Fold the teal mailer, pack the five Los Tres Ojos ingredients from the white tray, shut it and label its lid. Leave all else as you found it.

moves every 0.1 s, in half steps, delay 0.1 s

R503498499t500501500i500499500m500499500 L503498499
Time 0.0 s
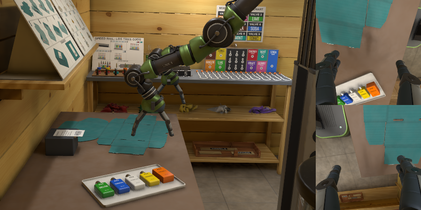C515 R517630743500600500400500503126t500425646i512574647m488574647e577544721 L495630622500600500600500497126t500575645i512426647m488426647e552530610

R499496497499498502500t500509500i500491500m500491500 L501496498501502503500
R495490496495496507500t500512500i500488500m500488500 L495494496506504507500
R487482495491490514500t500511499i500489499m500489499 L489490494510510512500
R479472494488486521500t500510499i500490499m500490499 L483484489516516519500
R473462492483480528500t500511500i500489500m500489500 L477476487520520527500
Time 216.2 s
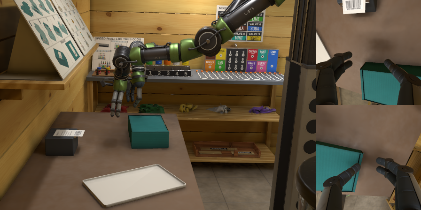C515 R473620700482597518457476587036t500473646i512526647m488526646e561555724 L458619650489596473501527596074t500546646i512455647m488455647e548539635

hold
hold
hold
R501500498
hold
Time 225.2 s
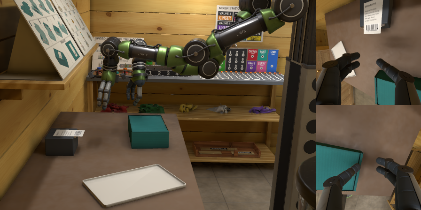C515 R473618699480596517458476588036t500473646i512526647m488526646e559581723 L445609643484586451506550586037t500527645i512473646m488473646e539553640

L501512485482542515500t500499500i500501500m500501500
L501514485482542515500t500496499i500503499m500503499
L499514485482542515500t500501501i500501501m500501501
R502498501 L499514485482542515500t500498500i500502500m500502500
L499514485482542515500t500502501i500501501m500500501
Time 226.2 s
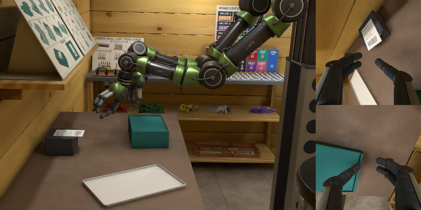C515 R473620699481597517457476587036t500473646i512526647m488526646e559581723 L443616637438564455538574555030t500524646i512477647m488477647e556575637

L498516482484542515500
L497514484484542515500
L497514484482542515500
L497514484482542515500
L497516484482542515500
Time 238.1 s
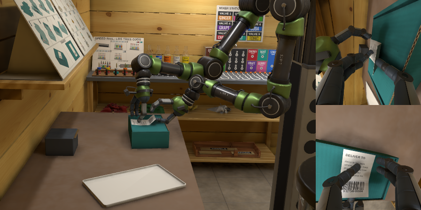C515 R479630675481597517458476588036t500473645i512526647m488526646e562581714 L498626672405530489530595503027t500525645i512481647m488481647e615599627

hold
L504502501t500500501
Rt500493502 L506502500
L512500502t500499500
L520500503
L531500503t500499499
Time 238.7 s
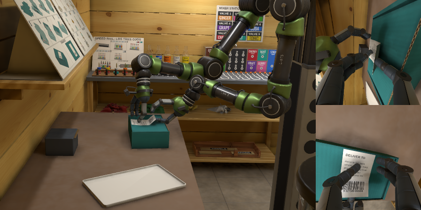C515 R479630675481597517458476588036t500473646i512526647m488526646e562581714 L498626672405530489529595503026t500524647i512481647m488481647e616599627

L541498505t500498498
L551498506t500496498
L559496503t500495498
Rt500495501 L569494498t500494497
Rt500496501 L583486484t500493497
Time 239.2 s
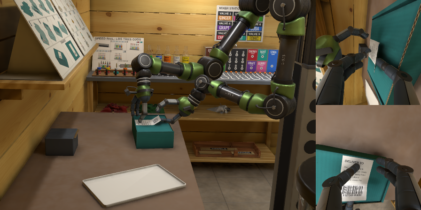C515 R479630675482597517458477588038t500471646i512526647m488526646e562581714 L505626673405529488529596503028t500526647i512481647m488481647e620599624

L595482469t500492497
R502512505t500498501 L591480444501500498500t500491497
Rt500503499 L575482424501500496500
R510496502t500505499 L555486403500498494500
R518498503 L541490391501498492500t500499500
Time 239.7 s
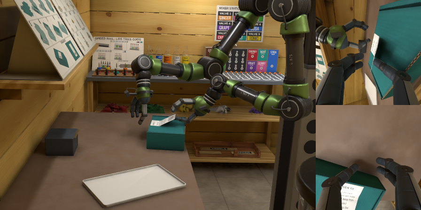C515 R479632676481597517458476588040t500469647i512526647m488526646e562581714 L522623665405531489530595503021t500519644i512481647m488481647e633597612

R528500504 L533494384501498492500
R537500505 L530494381501500492500t500501501
R543500505 L530494381501500492500
R547500507 L530494385501498492500t500502501
R545500506 L526494403501498492500
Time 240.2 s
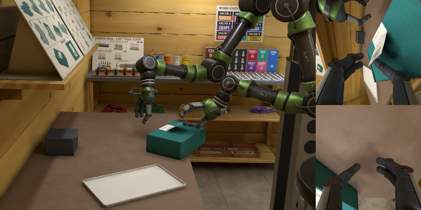C515 R485631676481597518458476588036t500472646i512526647m488526646e567584715 L530622641408537490537593505021t500520645i512481647m488481647e652591608

R543500505 L520496424t500501501
R541500505 L512498456t500501501
R541500505
R541500505 L504498495498500499500t500501500
R540500506 L503498499
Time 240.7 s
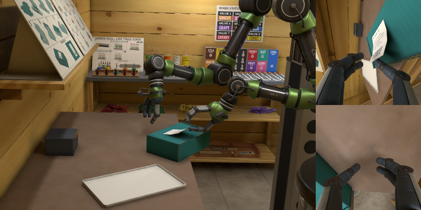C515 R494632677481597517458476587036t500473646i512526647m488526646e574589718 L533622626409540489540592505023t500521646i512481647m488481647e662588618

R534500506
R526500503
R516500502
hold
hold
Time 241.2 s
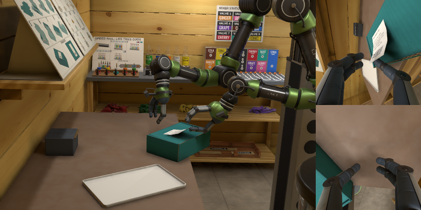C515 R500632678481597518458476587036t500473646i512526647m488526646e580591719 L533621626409540489540591505024t500522646i512481647m488481647e662588618

hold
R501492503
R502482505 Lt500500499
R501462515499502502500
R500446530499504504500
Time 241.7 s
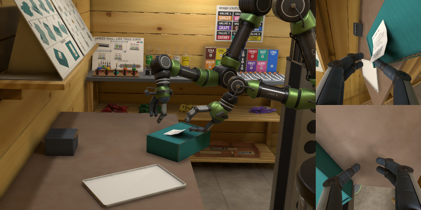C515 R500630678481597518458476587036t500473646i512526647m488526646e580592719 L533622626409541489540591505023t500522645i512481647m488481647e662588618

R497434554497506509500
R494434579495510513500
R488444600493512519500 Lt500500501
R485456616494514521500
R484466624497514520500
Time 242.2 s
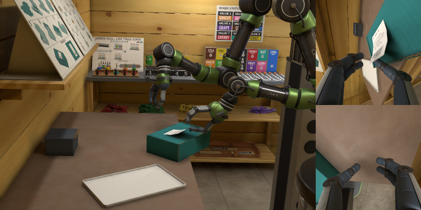C515 R498618692474595515465476591036t500473646i512526647m488526646e582593724 L533622626409540489540591505024t500522645i512481647m488481647e662588618

R482472628497514518500
R481474625500512517500
R482478617500510517500
R486482595501508515500
R491486569502508511500
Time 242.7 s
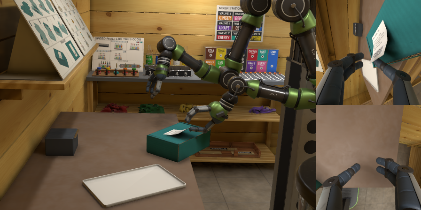C515 R494612718463591516477474594036t500473646i512526647m488526646e587595732 L533622626409541489540591505024t500522646i512481647m488481647e662588618

R496492539
hold
hold
R502498501
Lt500499499
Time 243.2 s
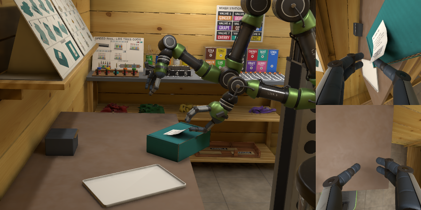C515 R492611725460590518481473594036t500473646i512526647m488526646e588596734 L533622626409541489540591505024t500522646i512481647m488481647e662588618

hold
R506500489 L502498501500502500500
R515504471 L502498501500506500500
R525508443 L500498500500512500500t500501500
R538512414 L499496502500520500500
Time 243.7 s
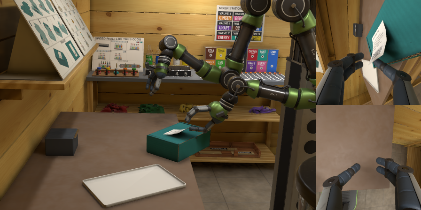C515 R494611722460590518481473594036t500473646i512526647m488526646e589596734 L533621626409541491540591504022t500521645i512481647m488481647e662588619

R546516393 L499494502500524500500t500501501
R550518382 L499494502500526500500
R551518380 L499494502500528500500
R553518381 L499494504500528500500
R553518381 L499494504500526500500
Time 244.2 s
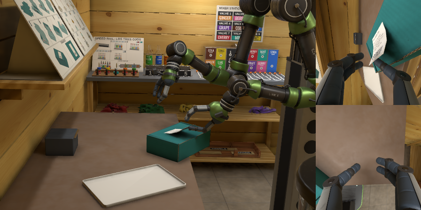C515 R503615700460590519481472594036t500473646i512526647m488526646e596597730 L533621627409541507541591497024t500522646i512481647m488481647e663588626

R553518381 L499494502500520500500
R551522380 L499496502500514500500
R548528383 L502498501
R541538391 Lt500499500
R532550403
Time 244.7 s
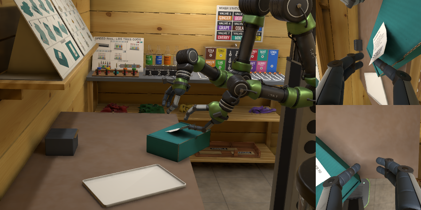C515 R513620675460590519481472594036t500473646i512526647m488526646e599598726 L532620627411541518540591492024t500522646i512481647m488481647e660589631

R523554427
R512548456
R505538481
R502528494 Lt500500499
R503518499
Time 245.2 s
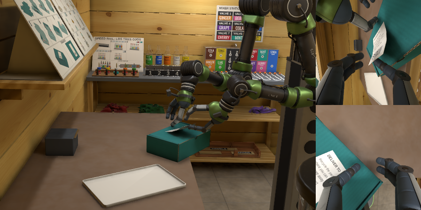C515 R517630662460590518481472594035t500473645i512526647m488526646e599597723 L532620627411541518540591492023t500521646i512481647m488481647e660589631

R503514503
Rt500497501 Lt500501500
Rt500496501
Rt500495501
Rt500494502
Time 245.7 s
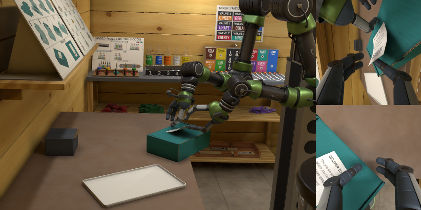C515 R517630662459590517481474595032t500476644i512526647m488526646e600597723 L533620627411541518540591492023t500522645i512481647m488481647e660589631

Rt500493502
Rt500493502 Lt500500501
Rt500492502 L499500502
Rt500492503 L497500501
Rt500491503
Rt500491503
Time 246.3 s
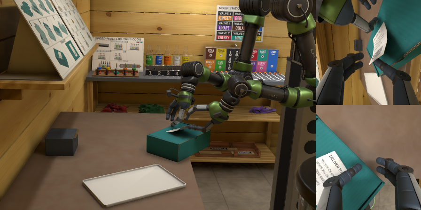C515 R517630662459590517481474595033t500476644i512526647m488526646e600597723 L532620627411541518540591492024t500522646i512481647m488481647e660589631

Rt500490502
Rt500490502
hold
Rt500489502
R502506505502504494500 Lt500500499
R507498505499508491500
R515490506499510485500t500489502
R528484506499512480500t500490502
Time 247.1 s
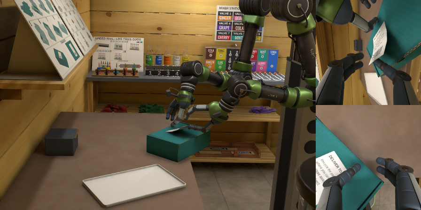C515 R517630662461591517482474595036t500473645i512526647m488526646e599597723 L532620628411541518540591492023t500522645i512481647m488481647e660589631

R540486508500510477500
R549492512502506477500t500502500
R543504510502502484500t500508499
R531516507502500490500t500508498 Lt500500501
R518520504502500494500
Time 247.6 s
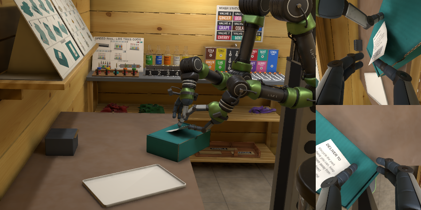C515 R525628664476595519484477596042t500467647i512526647m488526646e599597723 L532620627411541518540591492023t500522645i512481647m488481647e660589631

R507518503t500503499
R504512501
hold
R497510507 L499500504
R492508510 L493500508500498500500
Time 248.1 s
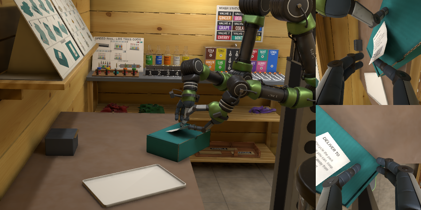C515 R526631664478596519484477596035t500474645i512526647m488526646e599597723 L532620627411541518540591492024t500522646i512481647m488481647e660589631

R480508514t500498501 L483498511500496500500
R468508518 L475498514500494500500t500500499
R458508521t500498502 L468498518500494500500
R454508521 L465500519500492500500
R454510521t500497502 L465500519500492500500
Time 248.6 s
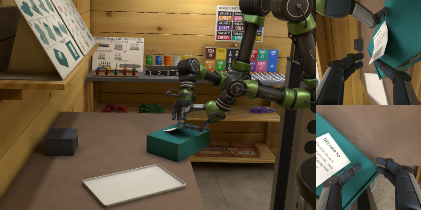C515 R523630665478596519483477596034t500474645i512526647m488526646e597597722 L529620629410541515540591493023t500522645i512481647m488481647e657591627

R451510522 L465500519500492500500
R451510522t500496502 L464500521500492500500
R450510524 L463500520500492500500
R451510522t500494502 L463500520500492500500
R452510520t500493502 L463498518500492500500t500499501
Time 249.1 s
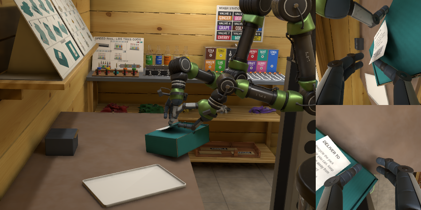C515 R513630669479596519483477596033t500476645i512526647m488526646e592596721 L521620633409541510541591496023t500522645i512481647m488481647e650594623

R455502517t500499499 L465498519500492500500
R458496516t500502499 L469498520500492500500
R460496517 L469498520500492500500
R458498516 L469498520500492500500
R458498516 L467498520500492500500t500501500
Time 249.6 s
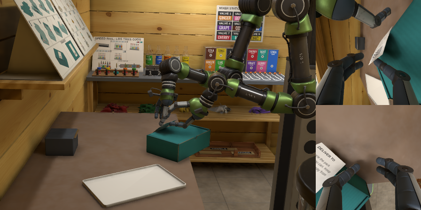C515 R503632673479596520483476596037t500472646i512526647m488526646e586594720 L513620637409541504541591498023t500521646i512481647m488481647e641597621

R460500515 L470498519500492500500
R468498512 L475500514
R479498509 L483498511500496500500
L492500505t500500499
R497498503
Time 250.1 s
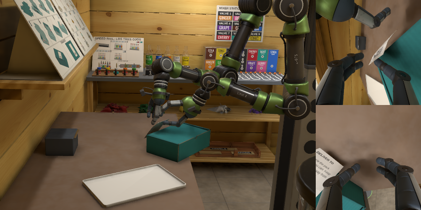C515 R495632675478596520484476596036t500472646i512526647m488526646e580592719 L507620640409541500541591500023t500522646i512481647m488481647e634598622

hold
hold
hold
R502494501 L501494503
R502482501e500486500 L502482501e500486500
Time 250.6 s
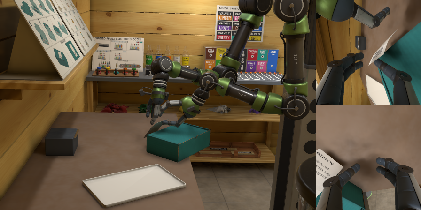C515 R495632676478596520484476596036t500472646i512526647m488526646e580591719 L507620640409541499541591500023t500522645i512481647m488481647e633598622

R502464501e500468500 L502464501e500468500
R502448501e498452499 L502446501e500452500
R502436501e498446499 L504436501t500500501e497446501
R502436501e498444499 L504436501e497446501
R502440501e498446499 L502440501e498446499
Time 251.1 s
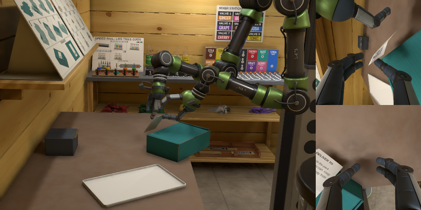C515 R495624676478595520484476596036t500472646i512526647m488526646e580585719 L507612640409541499541591500023t500522645i512481647m488481647e633592622

R502446501e500446500 L502446501e498446499
R501450503e500446500 L502450501e500446500
R501460503e502450501 L502462501e503448499
L502478501
hold
